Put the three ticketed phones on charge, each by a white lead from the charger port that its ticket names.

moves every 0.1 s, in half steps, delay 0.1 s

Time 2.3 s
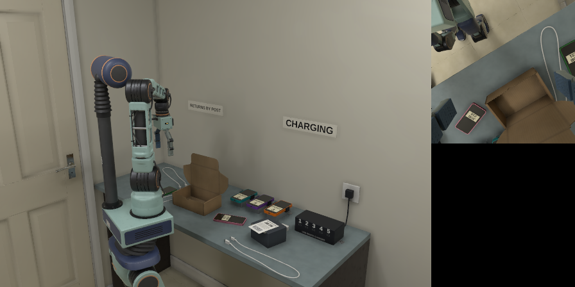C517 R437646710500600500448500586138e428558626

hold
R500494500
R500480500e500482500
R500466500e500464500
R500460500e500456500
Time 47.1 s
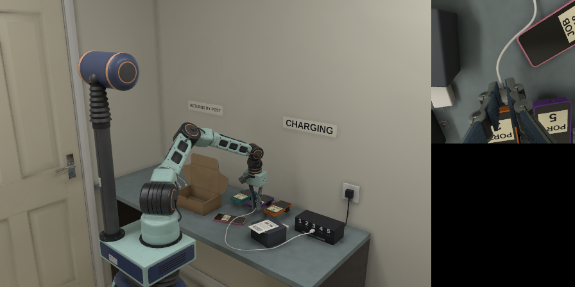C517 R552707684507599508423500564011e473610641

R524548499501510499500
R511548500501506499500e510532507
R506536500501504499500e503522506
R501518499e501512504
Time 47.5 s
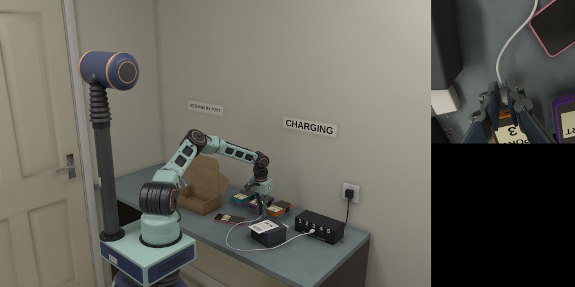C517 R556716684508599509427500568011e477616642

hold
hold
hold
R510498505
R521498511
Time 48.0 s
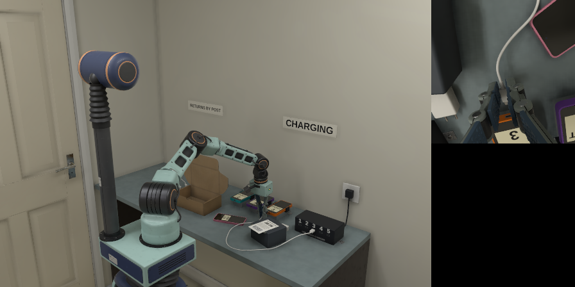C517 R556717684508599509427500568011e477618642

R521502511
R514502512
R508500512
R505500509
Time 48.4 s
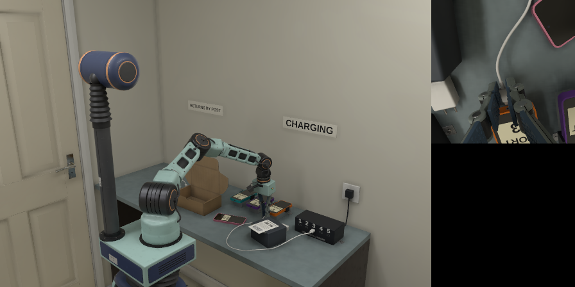C517 R560717686508599509427500568011e481620641

R505500506
R507498507
R510498510
R512498513
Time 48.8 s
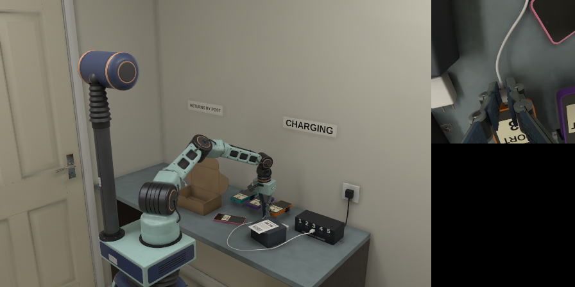C517 R560717687507599508427500568011e483622641

R515498516504500496500
R518498519506500495500
R519498520
R521498522507500493500
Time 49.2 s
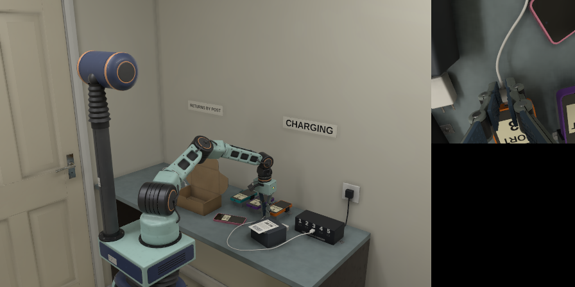C517 R560717687507599508427500569011e484623641

R522498523
hold
hold
hold
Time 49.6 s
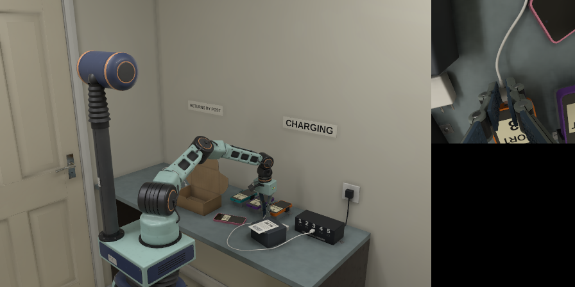C517 R561718687507599508427500569011e484623641

R508496509504500496500
R501496499503500497500
R497496494
R496496496
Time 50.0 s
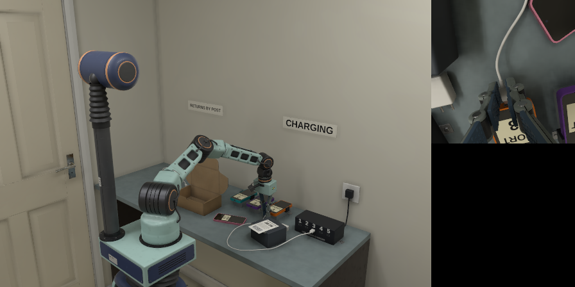C517 R561717687508599509427500568011e482620641

hold
R503500503
R505500506
R505500506
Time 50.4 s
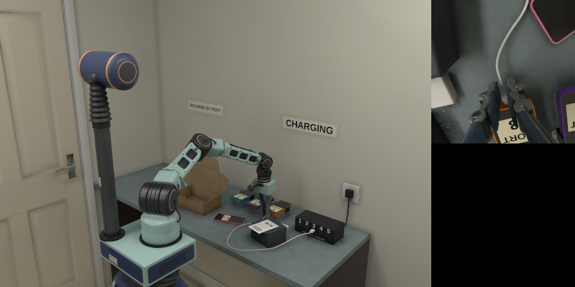C517 R560717687508599509427500568011e483621641

R507500507
R510500510
R511500512503500497500
R514500515
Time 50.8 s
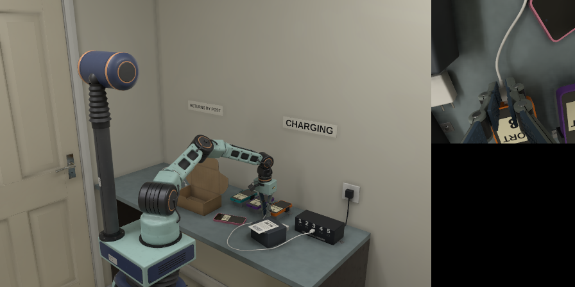C517 R561717688507599508427500568011e484622640

R515500516504500496500
R515498516
R515498516
hold
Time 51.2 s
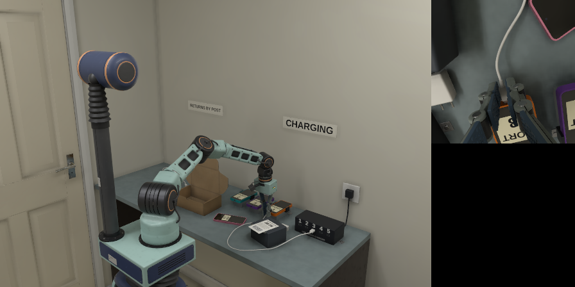C517 R561717688507599509427499568011e484622640

hold
hold
R515500516506500495500
R515498516
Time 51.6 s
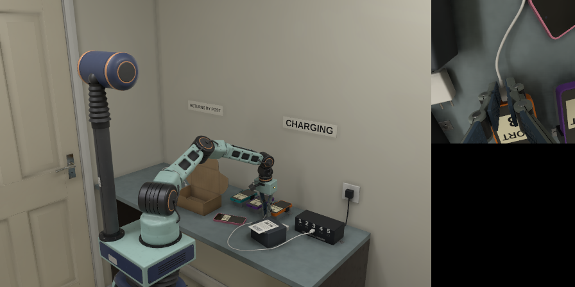C517 R562717688508599509427499568011e485622640

R516498517
R518498519
hold
hold
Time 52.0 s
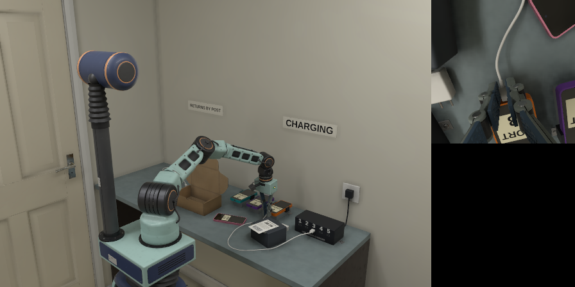C517 R562717688507599509427499568011e485623640

R512500513
R508500509503500494500e489498505
R503500503500500497500e489502505
R499500499500500500500
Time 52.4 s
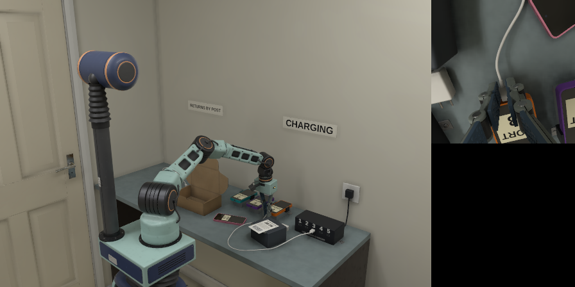C517 R562717688508599509427500568011e484623641

R497500497
hold
hold
R499500499499500501511
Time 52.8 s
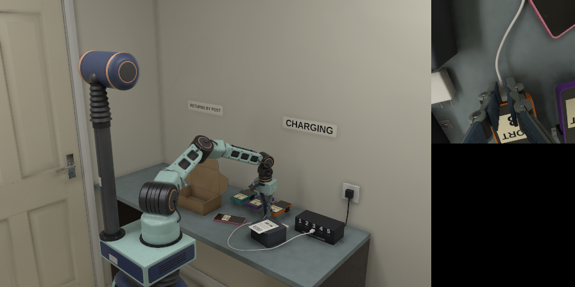C517 R562717688508599509427500568011e483622641

R500500500
hold
R500492500
R497462503
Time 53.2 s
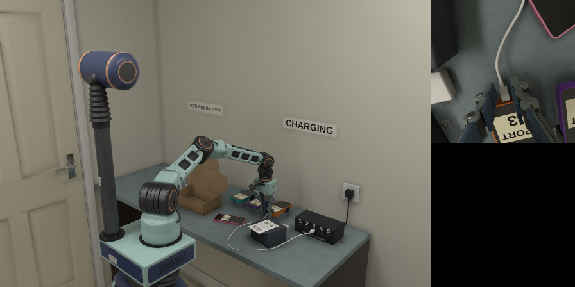C517 R562717688508599509427500568022e484623641

R491430505500504500500
R478408515500508500500
R462406524499510499500e463458502
R445406535497514500500e453464503
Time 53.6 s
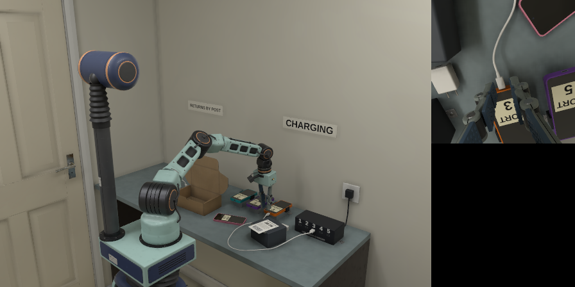C517 R558701691508599509430499571022e478613640

R432414542499518501500e453470503
R429414545499520501500e458472502
R429412545499520501500e467474500
R429410545499520501500e476476498
